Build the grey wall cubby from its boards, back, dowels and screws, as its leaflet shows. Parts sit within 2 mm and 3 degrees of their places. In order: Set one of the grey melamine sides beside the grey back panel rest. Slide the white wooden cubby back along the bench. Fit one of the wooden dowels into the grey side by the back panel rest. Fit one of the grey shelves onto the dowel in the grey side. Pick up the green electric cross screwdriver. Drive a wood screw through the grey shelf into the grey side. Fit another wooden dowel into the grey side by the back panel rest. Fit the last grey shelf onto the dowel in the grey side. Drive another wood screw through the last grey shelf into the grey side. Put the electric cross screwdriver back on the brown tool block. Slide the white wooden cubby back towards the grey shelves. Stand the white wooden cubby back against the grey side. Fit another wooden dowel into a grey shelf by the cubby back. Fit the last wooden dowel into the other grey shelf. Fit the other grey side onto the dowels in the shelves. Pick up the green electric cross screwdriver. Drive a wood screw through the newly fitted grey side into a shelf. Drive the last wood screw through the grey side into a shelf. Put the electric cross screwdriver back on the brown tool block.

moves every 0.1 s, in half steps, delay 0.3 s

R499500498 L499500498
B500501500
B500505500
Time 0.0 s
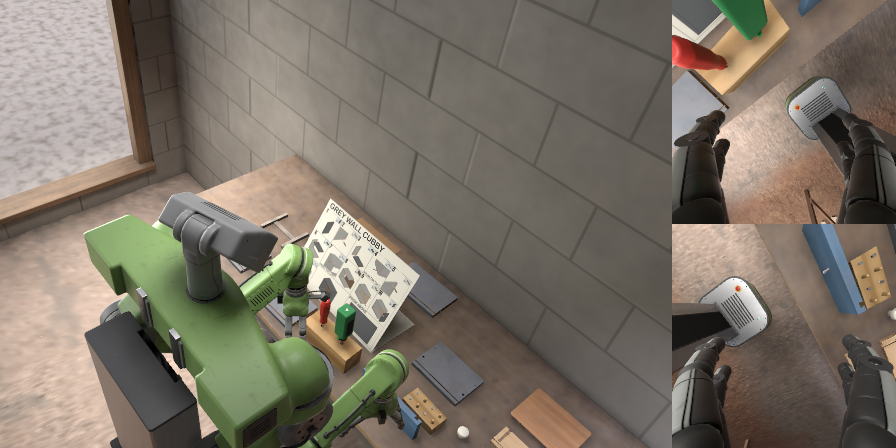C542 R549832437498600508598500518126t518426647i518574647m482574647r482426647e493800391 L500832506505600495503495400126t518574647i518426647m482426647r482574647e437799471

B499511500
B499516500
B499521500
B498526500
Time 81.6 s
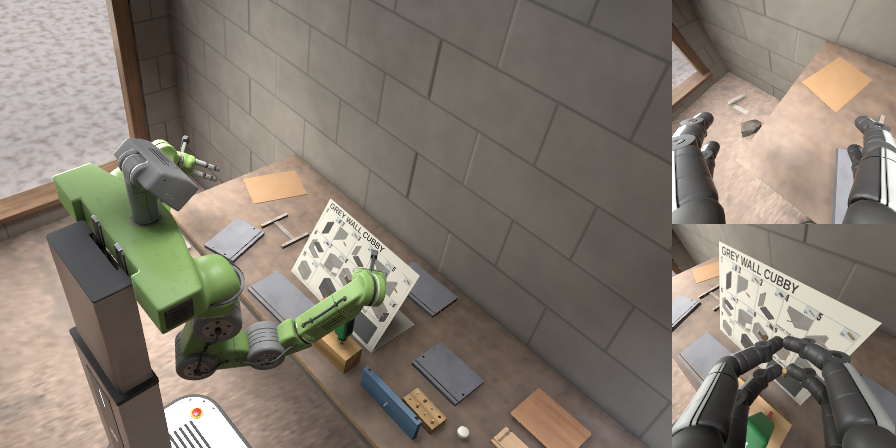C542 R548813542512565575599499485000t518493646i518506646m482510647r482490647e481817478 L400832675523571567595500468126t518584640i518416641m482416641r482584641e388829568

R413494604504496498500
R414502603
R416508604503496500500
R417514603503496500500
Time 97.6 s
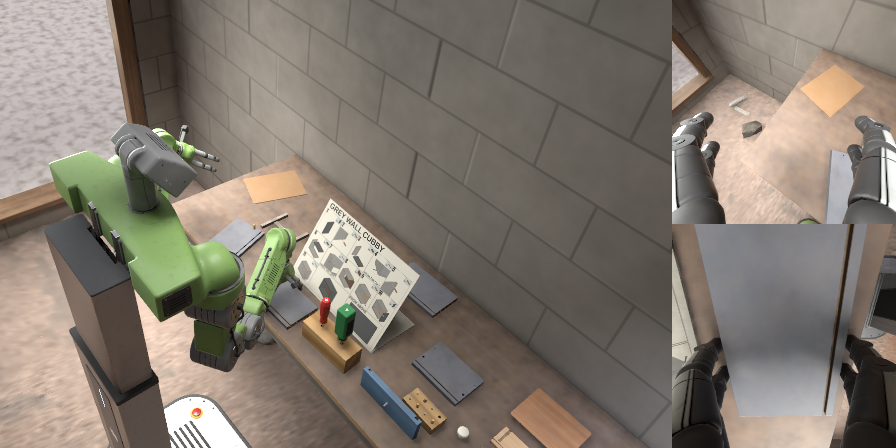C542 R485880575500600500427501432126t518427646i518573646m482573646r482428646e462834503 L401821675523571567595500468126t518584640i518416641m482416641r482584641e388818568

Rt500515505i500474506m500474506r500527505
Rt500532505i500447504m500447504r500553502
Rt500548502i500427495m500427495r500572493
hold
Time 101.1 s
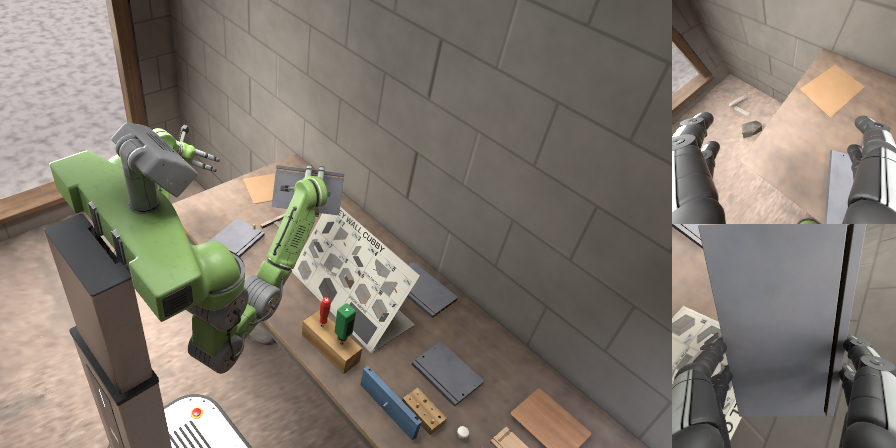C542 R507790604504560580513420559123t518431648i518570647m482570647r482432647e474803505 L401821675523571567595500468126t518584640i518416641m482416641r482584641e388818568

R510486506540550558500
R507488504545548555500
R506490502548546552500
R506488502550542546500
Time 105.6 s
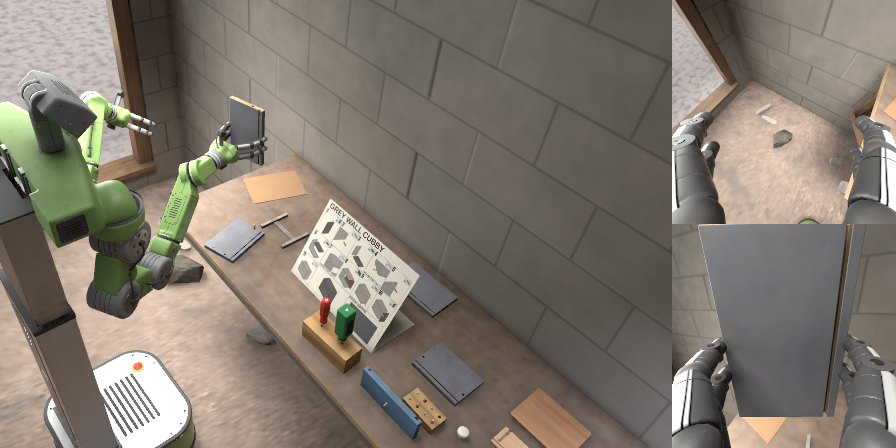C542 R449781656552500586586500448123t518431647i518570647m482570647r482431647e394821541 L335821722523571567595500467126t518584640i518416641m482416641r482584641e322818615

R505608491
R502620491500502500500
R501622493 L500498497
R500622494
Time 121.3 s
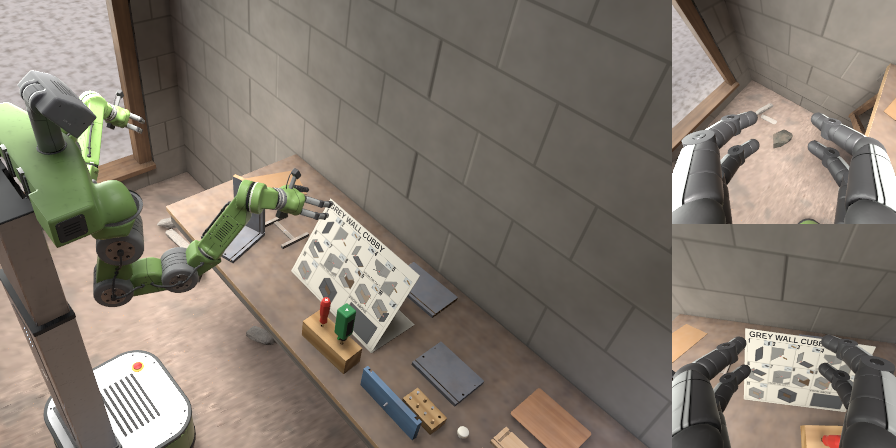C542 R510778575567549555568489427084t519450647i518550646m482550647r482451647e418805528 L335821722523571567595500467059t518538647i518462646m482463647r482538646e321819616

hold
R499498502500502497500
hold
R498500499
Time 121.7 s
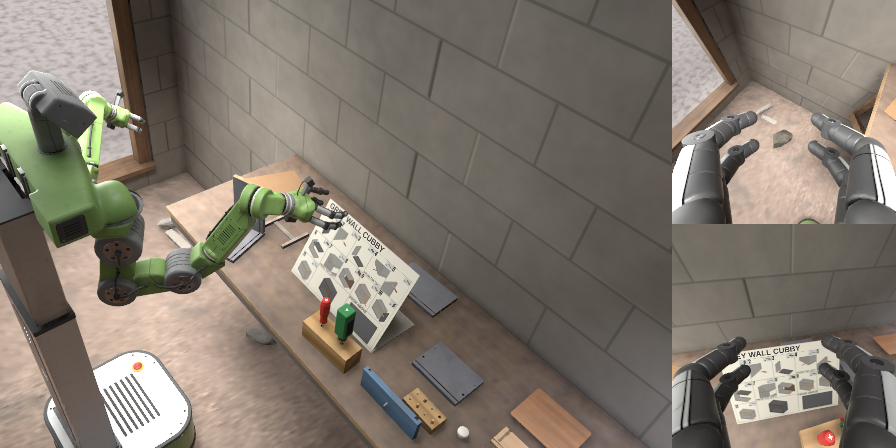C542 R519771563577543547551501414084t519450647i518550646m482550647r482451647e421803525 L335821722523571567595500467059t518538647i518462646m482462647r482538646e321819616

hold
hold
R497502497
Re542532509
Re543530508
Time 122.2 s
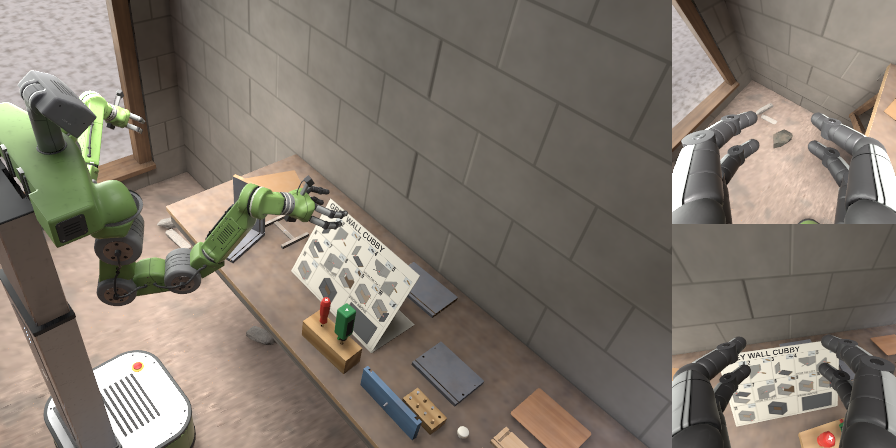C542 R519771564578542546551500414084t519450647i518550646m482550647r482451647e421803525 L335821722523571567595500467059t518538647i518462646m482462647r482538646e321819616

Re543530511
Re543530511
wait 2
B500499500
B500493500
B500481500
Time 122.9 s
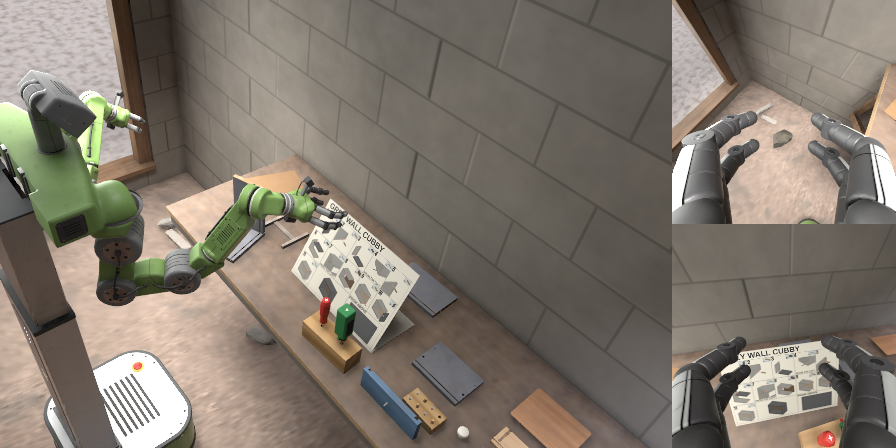C542 R519771563578542546551500414084t519450647i518550646m482550647r482451647e421803525 L335821722523571567595500467059t518538647i518462646m482462647r482538646e321819616

B500468500
B501456500
B501448500
B501443500
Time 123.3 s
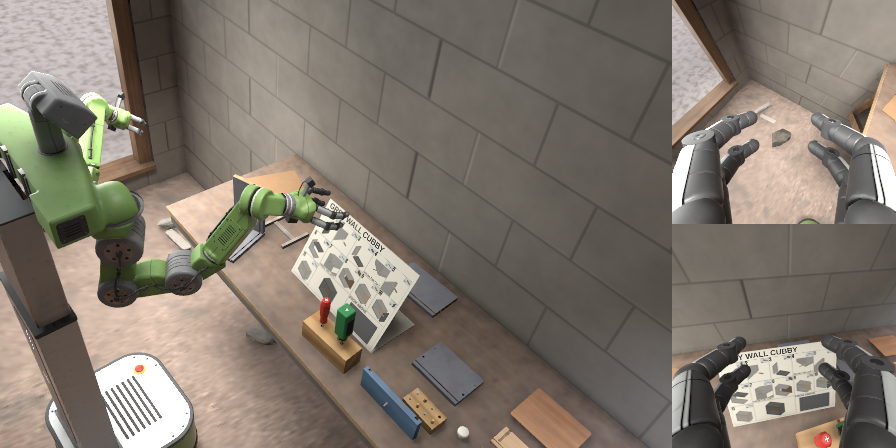C542 R521770561578542546551499414084t519450647i518550646m482550647r482451647e423803523 L337822719523571566595499467059t518538647i518462646m482462647r482538646e324819613

B501443500
B501446500
B500452500
B500461500
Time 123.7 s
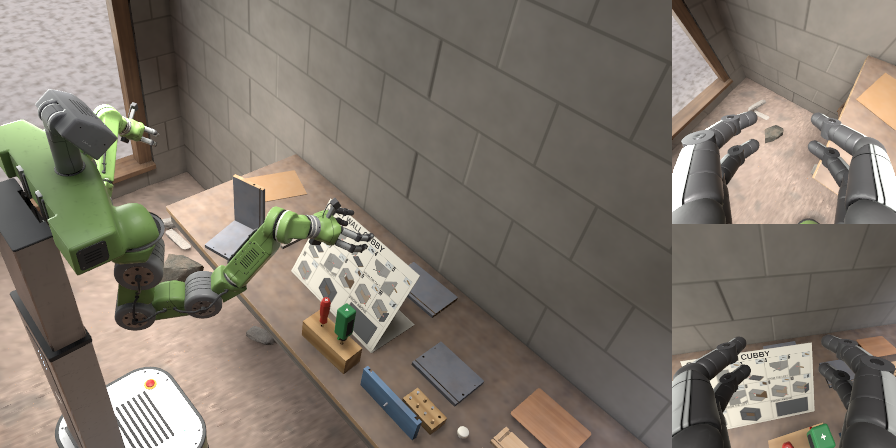C542 R539772541578542546551500414084t519450647i518550646m482550647r482451647e438804506 L354821700523571567595500467059t518538647i518462646m482462647r482538646e338819596

B500473500
B500486500
hold
hold
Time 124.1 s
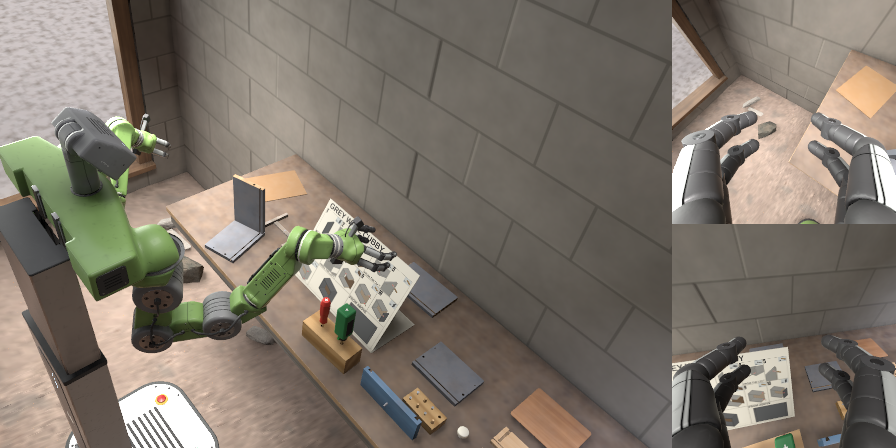C542 R551771527578542546551500414084t519450647i518550646m482550647r482451647e452803491 L367821685523571567595500468059t518538647i518462646m482462647r482538646e352819581

hold
hold
hold
hold
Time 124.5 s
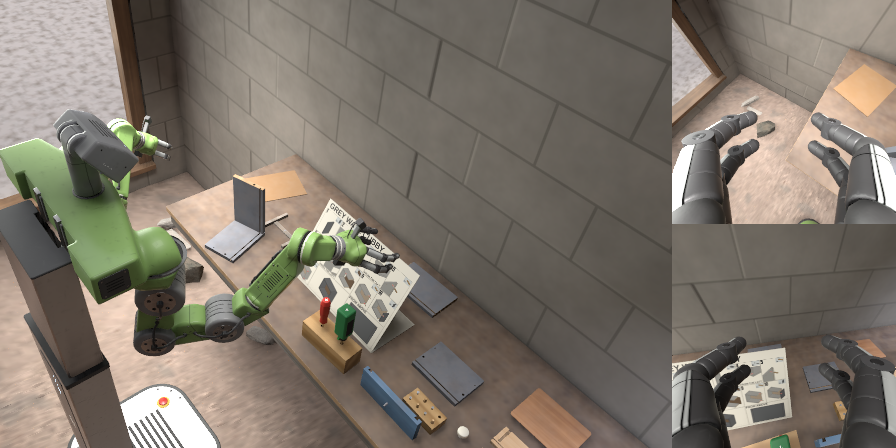C542 R552771527578542546551500414084t519450647i518550646m482550647r482451647e454803488 L367822685523571567595500468059t518538647i518462646m482462647r482538646e355819578

hold
hold
hold
L501500496500504500500
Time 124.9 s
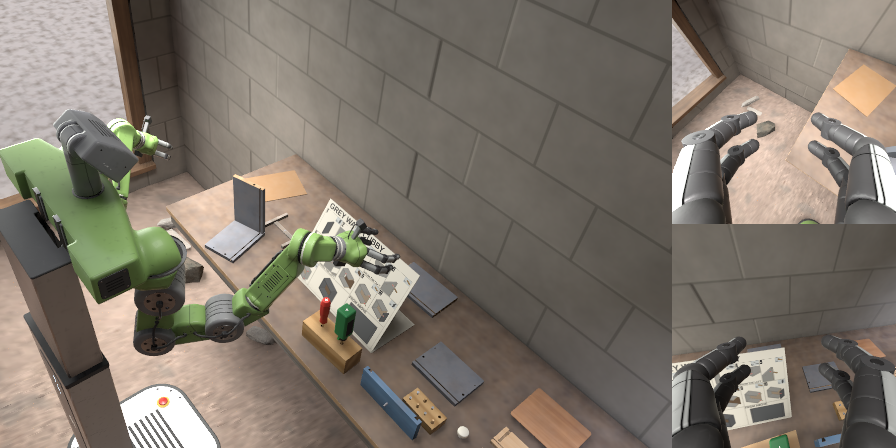C542 R552771526578542546551500414084t519450647i518550646m482550647r482451647e454803488 L368821684523571567595500467059t518538647i518462646m482462647r482538646e354819578

Re500498500 L526496472498520496500e498508499
L553494450495538493500e499506492
L566496438495548493500e502500489
L570494436495550493500e502502494
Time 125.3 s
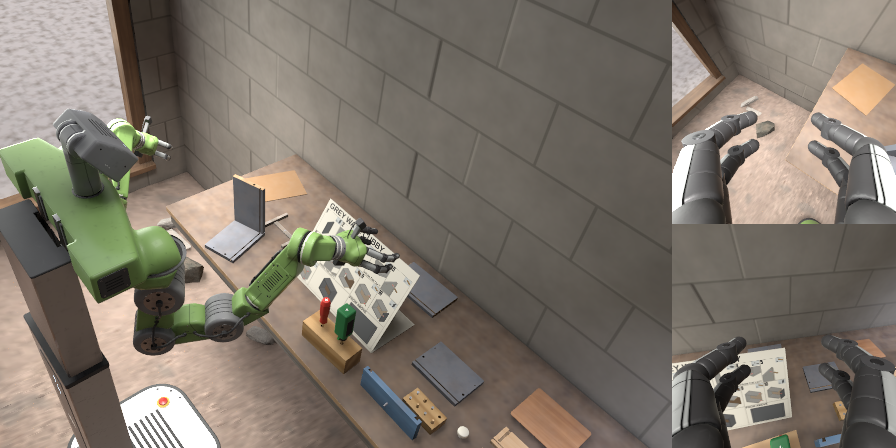C542 R552771526578542546551500414084t519450647i518550646m482550647r482451647e454803488 L369821684525571566594500465059t518538647i518462646m482462647r482538646e355819578

L574496435495552493500e504502495
L578496433497554492500e505498497
Re500498500 L578496430497554492500e504504501
L581498427497552492500e510504501
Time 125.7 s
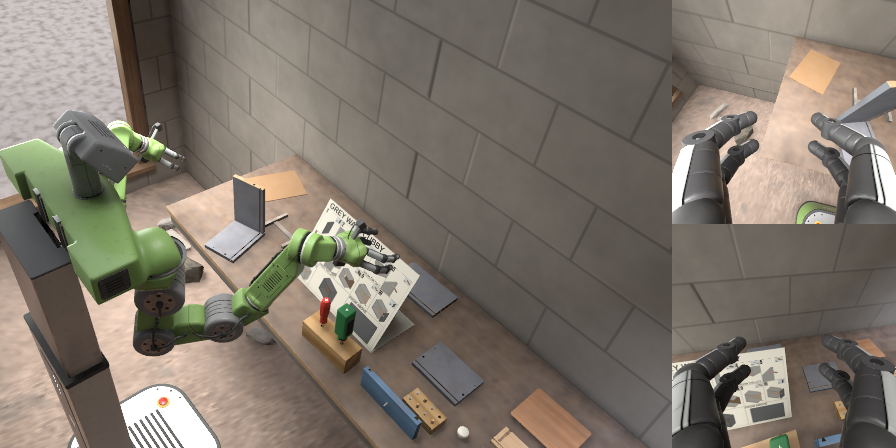C542 R552771526578542546551500414084t519450647i518550646m482550647r482451647e454803488 L384820670549571551576494435060t518538647i518462646m482462647r482538646e355820576

L585496425498552490500e510500498
L589496424498552490500
L589498424499550492500
L589498421501548490500
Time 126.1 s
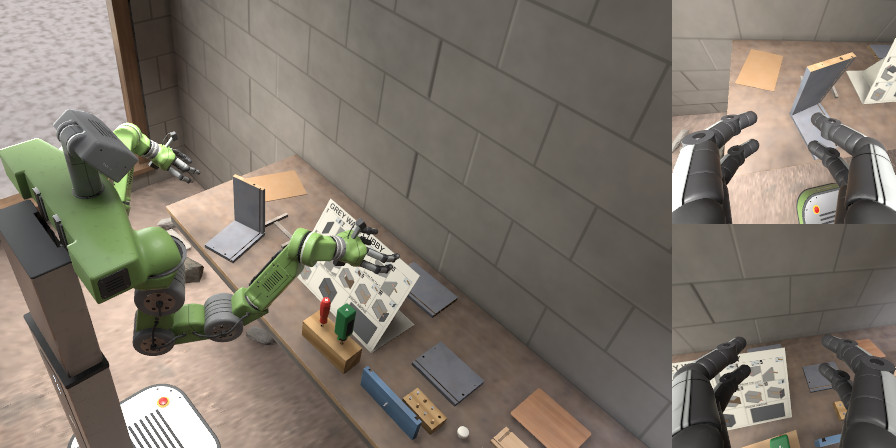C542 R552771526578542546551500414084t519450647i518550646m482550647r482451647e454803488 L403820655568568527546490412060t518538647i518462646m482462647r482538646e356821575

L591496418499546489500
L593496416499544489500
Re500500500 L594496415502542488500e523510504
L594496412502540488500e523512504
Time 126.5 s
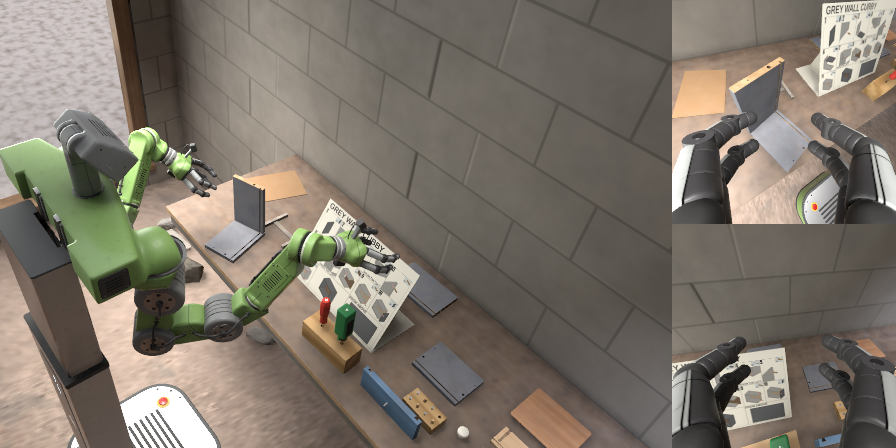C542 R552771526578542546551500414084t519450647i518550646m482550647r482451647e454803488 L423819637577564501511489401060t518538647i518462646m482462647r482538646e359820573

L595498410502538488500e526508501
Re502498501 L596498409502536488500e531510503
L596498406499532489500
L596498403499530489500
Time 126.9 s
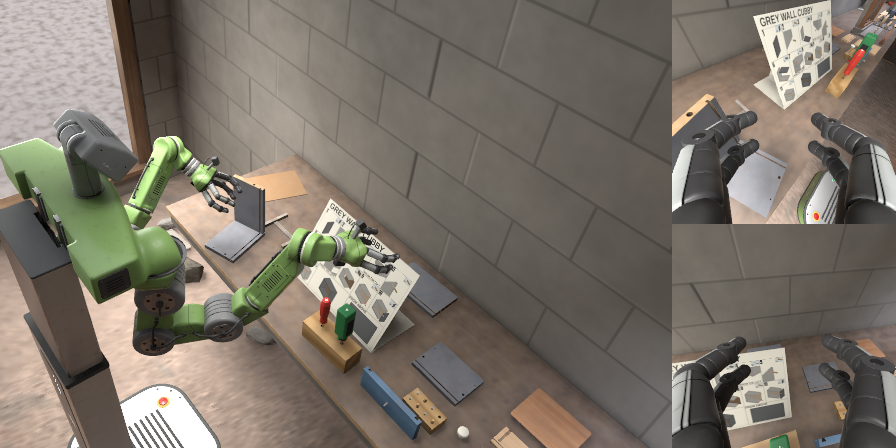C542 R552771526578542546551500414084t519450647i518550646m482550647r482451647e453803488 L444819619578558479480490402060t518538647i518462646m482462647r482538646e363822573

L596498400501528490500
L594498399501526490500
L596498397501524490500
L597496396501524490500
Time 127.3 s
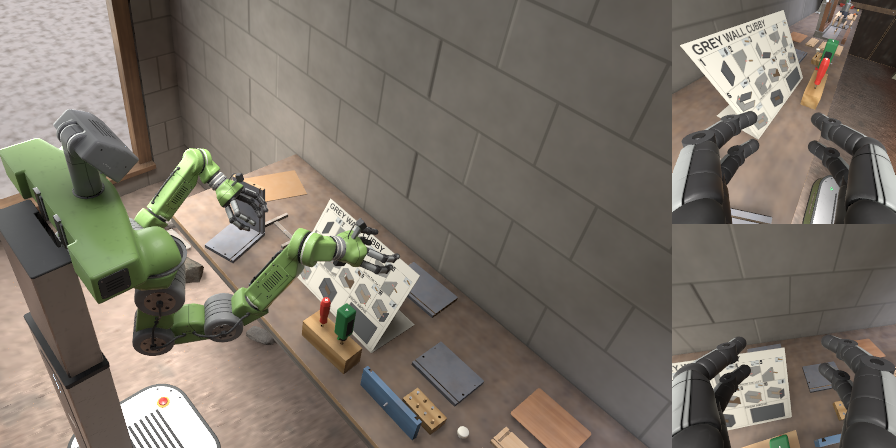C542 R552771526578542546551500414084t519450647i518550646m482550647r482451647e453803488 L465819598575553460457493410060t518538647i518462646m482462647r482538646e371823574

L594498396499522492500
L592498395499518492500
L591498394501518493500
L588496394500516494500
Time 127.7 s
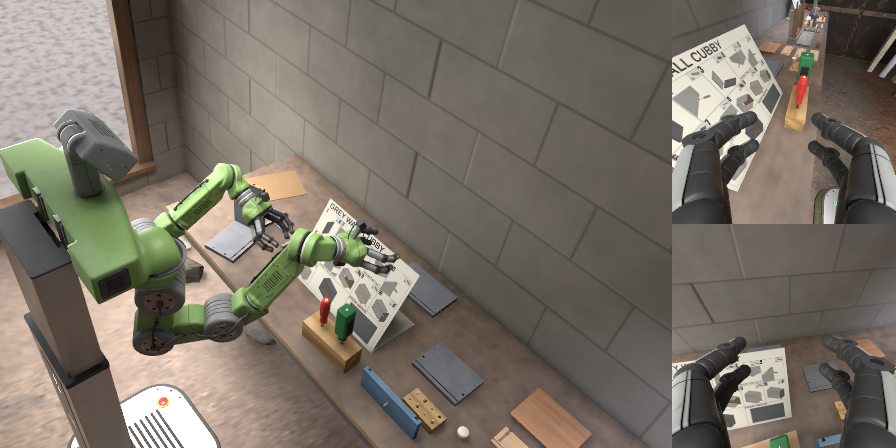C542 R552771526578542546551500414084t519450647i518550646m482550647r482451647e453803488 L486818575569549447441497420060t518538647i518462646m482462647r482538646e382822574

L587496395500514494500
L584498396500514494500
Re500500503 L580498400500512497500e575474474
L571496411500510497500
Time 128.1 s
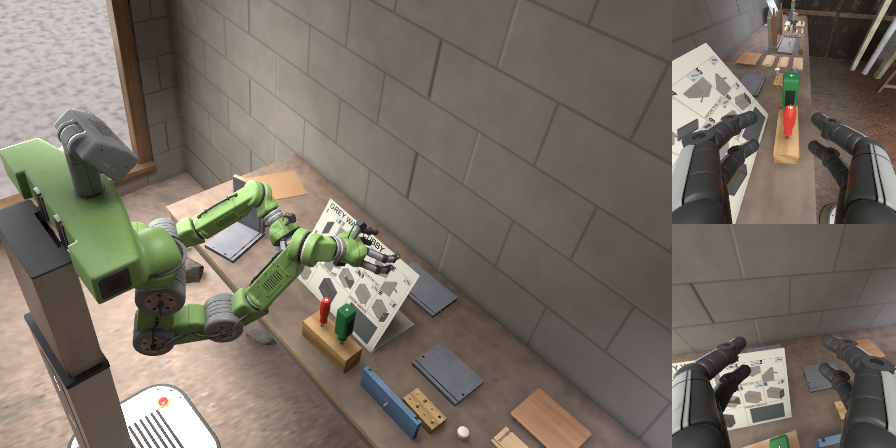C542 R552771526578542546551500414084t519450647i518550646m482550647r482451647e453803488 L507819552563547438430498428060t518538647i518462646m482462647r482538646e397819571

L541496446500506497500
L511498481
hold
hold
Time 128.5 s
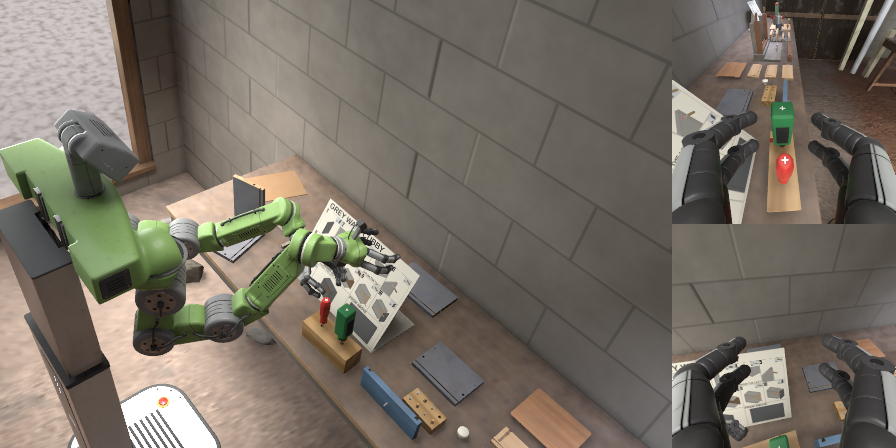C542 R553771526578542546551500414084t519450647i518550646m482550647r482451647e453803488 L523818532557546432424499436060t518538647i518462646m482462647r482538646e413812565

hold
hold
hold
L496498502
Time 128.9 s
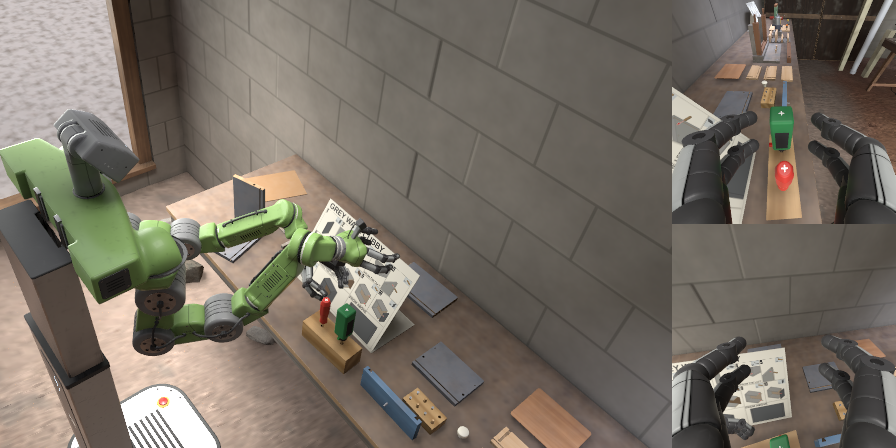C542 R552771526578542546551500414084t519450647i518550646m482550647r482451647e453803488 L524818532558545432424500435060t518538647i518462646m482462647r482538646e414811564

L496498502
L496498502
hold
hold
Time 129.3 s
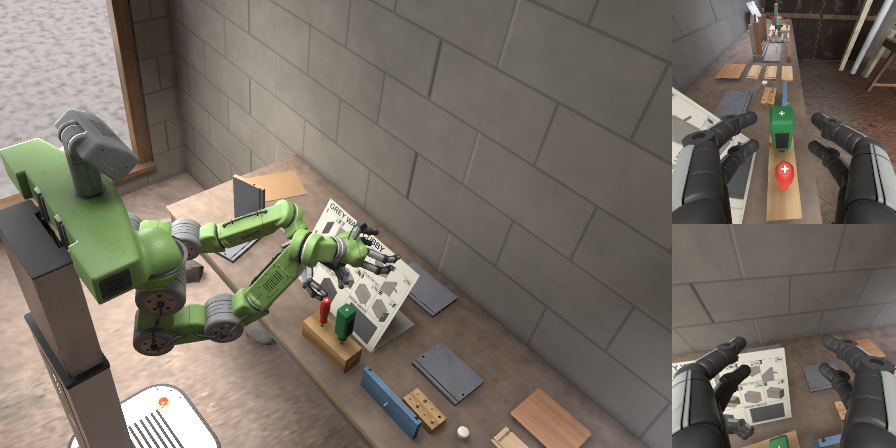C542 R552771526578542546551500414084t519450647i518550646m482550647r482451647e453803488 L524819532558546432424500435060t518538647i518462646m482462647r482538646e414811564

hold
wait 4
L509516487500496500500
L522534474500494500500
L526542470500494500500
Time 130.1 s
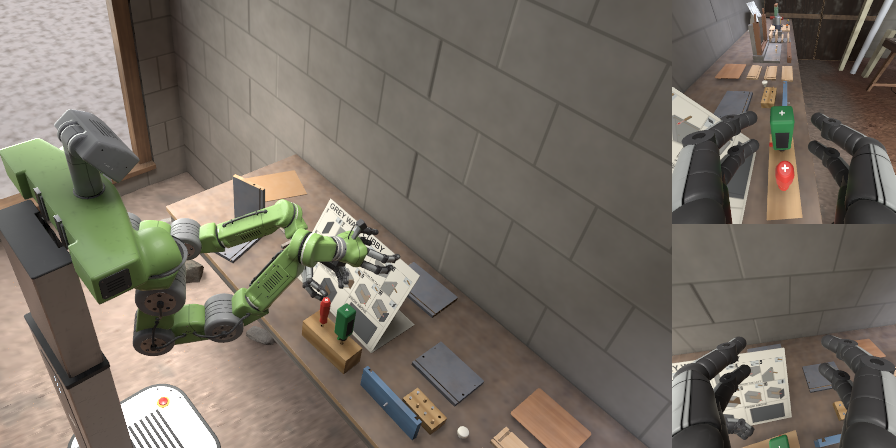C542 R552771526578542546551500414084t519450647i518550646m482550647r482451647e453803488 L524819532558546432424500435060t518538647i518462646m482462647r482538646e414811564

L525540471501492498500
L522534471
L521528473500496497500
L518522476
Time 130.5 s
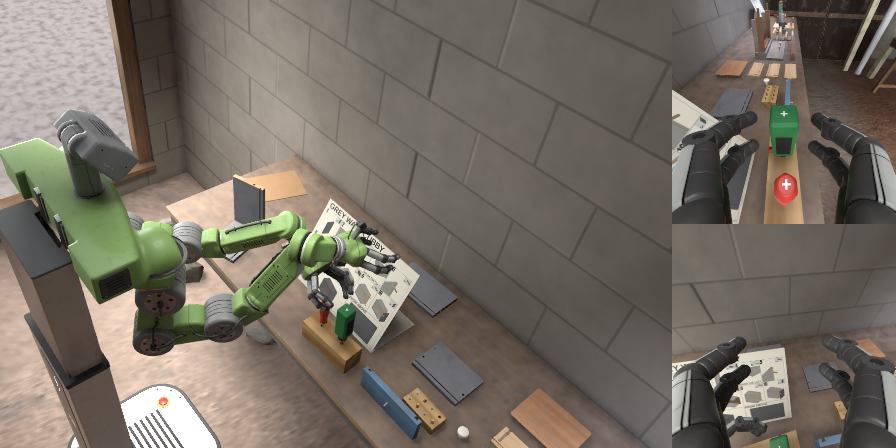C542 R552771526578542546551500414084t519450647i518550646m482550647r482451647e453803488 L529826527560546434426499433060t518538647i518462646m482462647r482538646e416812562

L514520478500498500500
L509510487
hold
hold
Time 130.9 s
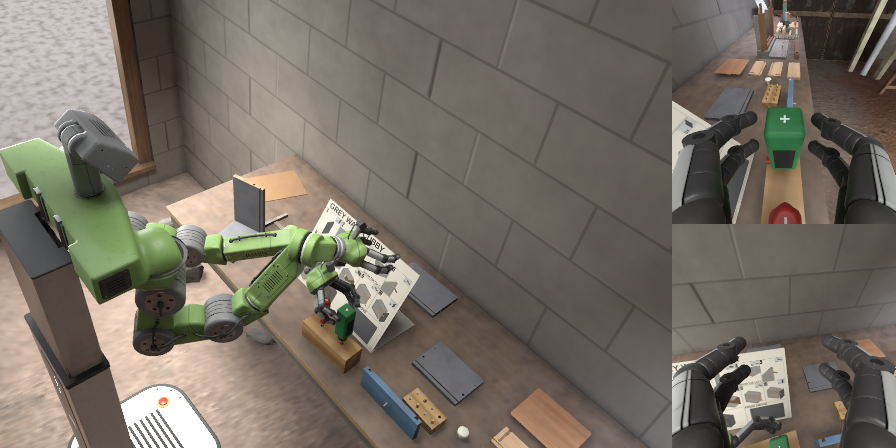C542 R552771526578542546551500414084t519450647i518550646m482550647r482451647e453803488 L534832521562545436428500431060t518538647i518462646m482462647r482538646e418812559

hold
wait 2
L494496500
hold
hold
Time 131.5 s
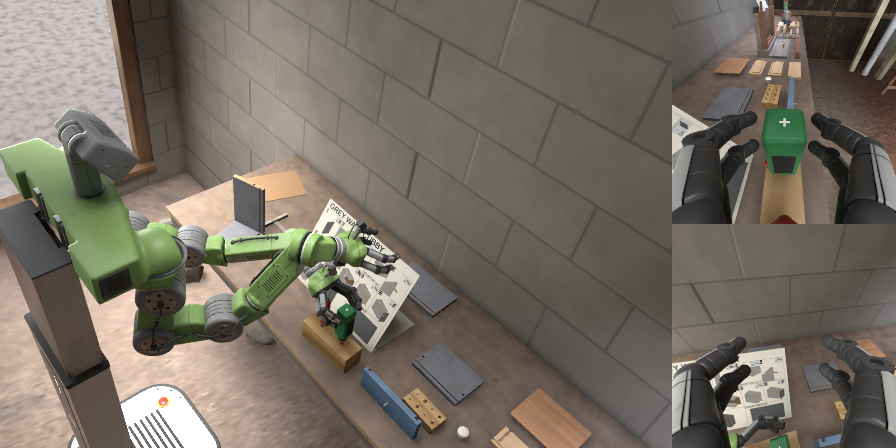C542 R552771526578542546551500414084t519450647i518550646m482550647r482451647e453803488 L535833520562546436428500431060t518538647i518462646m482462647r482538646e419812558

hold
Lt500495500i500505500m500505500r500495500
hold
Lt500495500m500505500
Lt500494500i500505500m500505500r500495500
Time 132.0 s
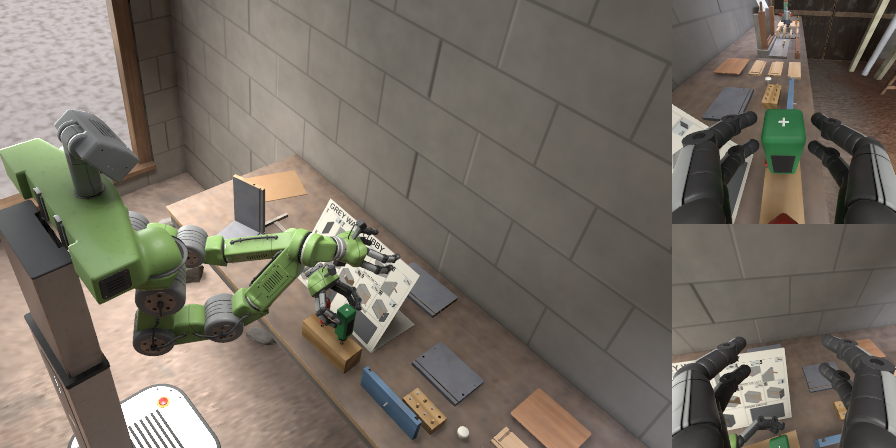C542 R552771526578542546551500414084t519450647i518550646m482550647r482451647e453803488 L535833520562546436428500430059t518538647i518462646m482462647r482538646e419812558

Lt500495500i500505500m500505500r500495500
Lt500494500m500505500
Lt500494500i500504500m500505500r500495500
Lt500494500i500504500m500505500r500495500
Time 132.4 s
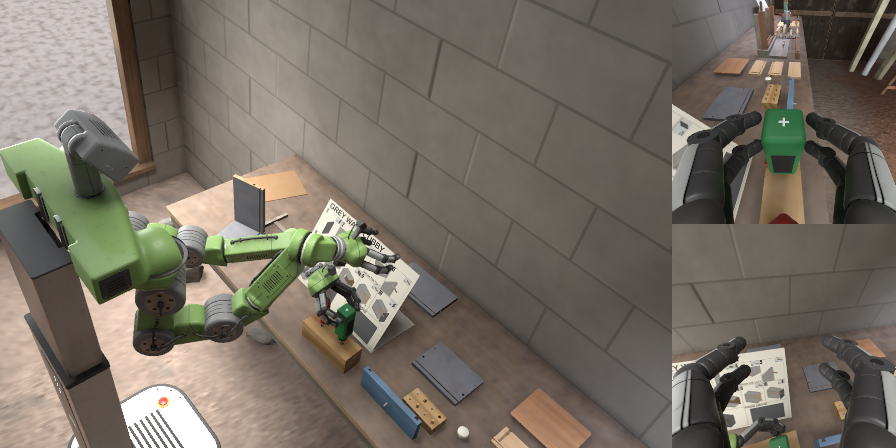C542 R552771526578542546551500414084t519450647i518550646m482550647r482451647e453803488 L535833520562546436428500431046t518530647i518468646m482468647r482532646e419812558

Lt500500499i500504500m500501500
Lt500497499i500501500m500502499r500499500
Lt500483494i500521493m500523492r500479493
Lt500468486i500540481m500542480r500460481
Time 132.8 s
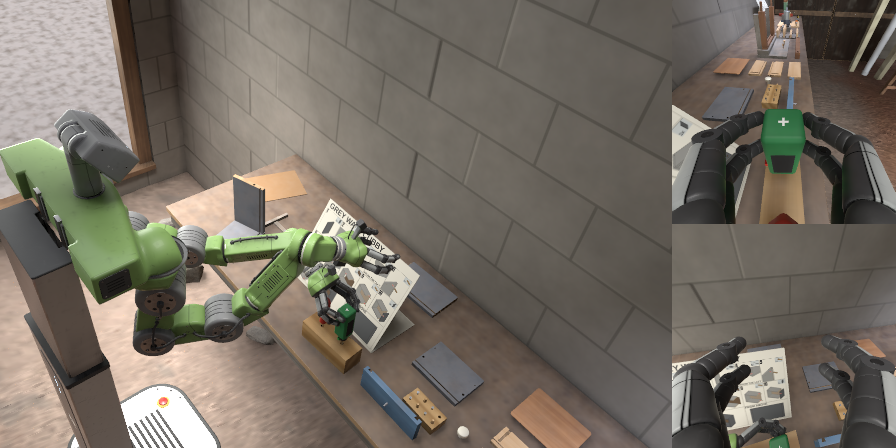C542 R552771526578542546551500414084t519450647i518550646m482550647r482451647e453803488 L535833520562546436428500431039t518526647i518471647m482472647r482527647e419812558

Lt500460479i500552469m500552468r500449469
Lr500451469
hold
Lr500452470
hold
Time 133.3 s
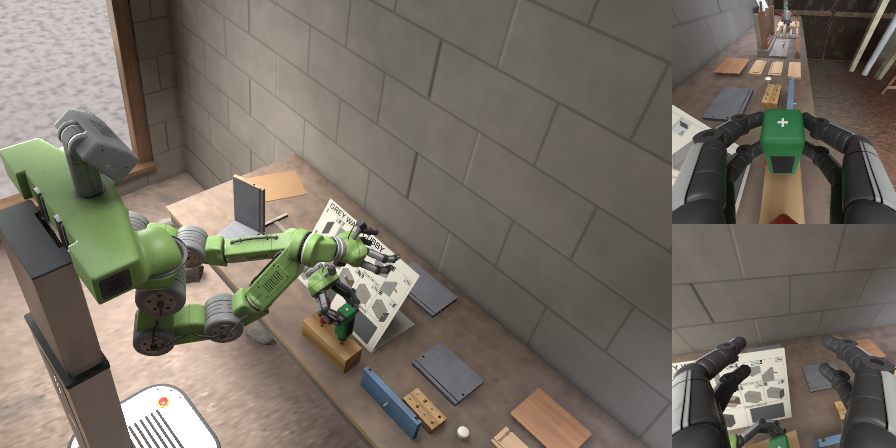C542 R552771526578542546551500414084t519450647i518550646m482550647r482451647e453803488 L535833520562545436428500431035t518524646i518473646m482473646r482524646e419812558

hold
R497450500e542482507 L497460500
R497410500e571464513 L497424500
R494430500e549466508 L497404500e507474501
R493474499e516486503 L496406502e513462500
L496404499
L496410499
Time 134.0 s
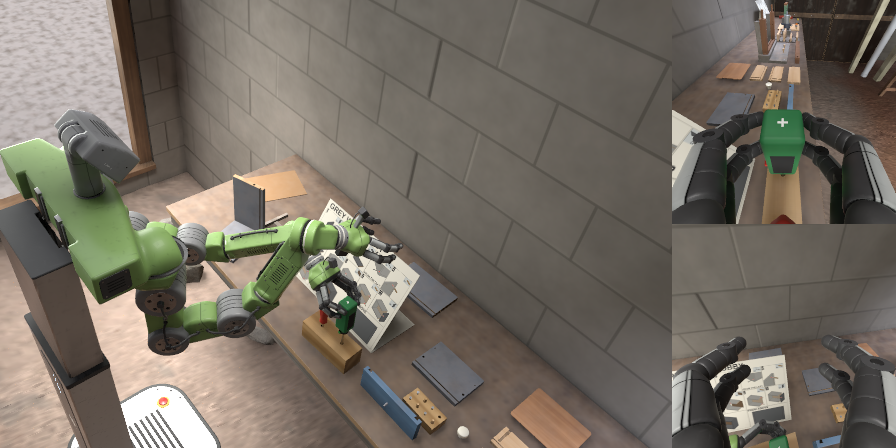C542 R553760526578542546551500414084t519450647i518550646m482550647r482451647e461799489 L535823520562545436428500430035t518524646i518473646m482473646r482524646e419810558

L494450500
L496480502
L499496502
hold
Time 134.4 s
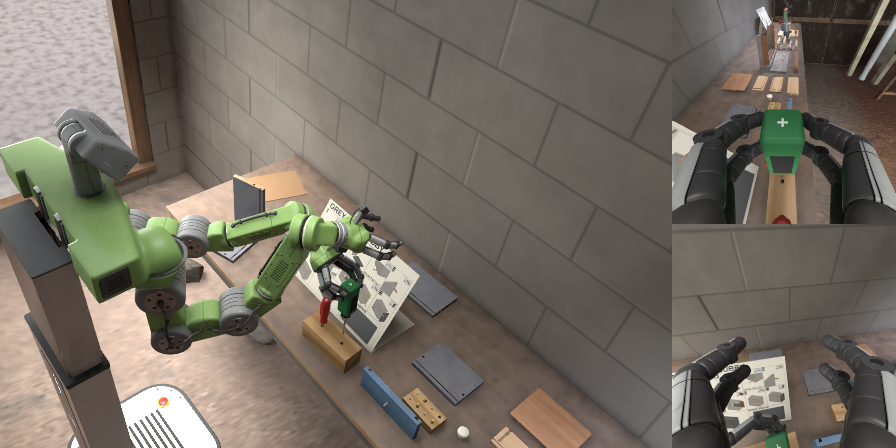C542 R552759526578542546551500414084t519450647i518550646m482550647r482451647e463797490 L535805520562545436428500430035t518524646i518473646m482473646r482524646e422801558

hold
hold
hold
R494496500 L494496500
